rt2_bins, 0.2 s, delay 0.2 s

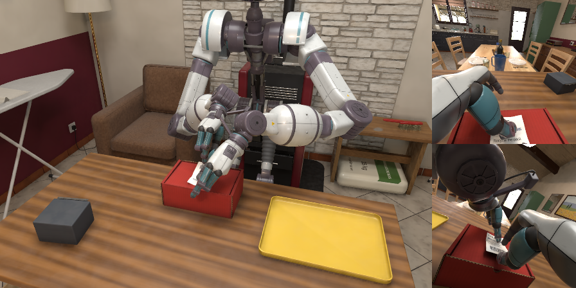R 736 -12 131, 47 1 -88, 87 -18 46, 10, tips 22 37 153, 23 78 155, 9 55 91. L 867 1 113, 19 -57 -80, -98 -19 -10, 55, tips 23 -5 152, 21 -106 155, 9 -55 93. Base. Camera 1627 307 699, -84 -27 -48, -31 95 -1

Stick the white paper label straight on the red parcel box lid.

0 128 128 128 128 128 128 237 128 128 128 128 128 128 128 128 128 128 128 128 128 128 128 177 128 126 128 128 128 128 128 128 128 128 128 128
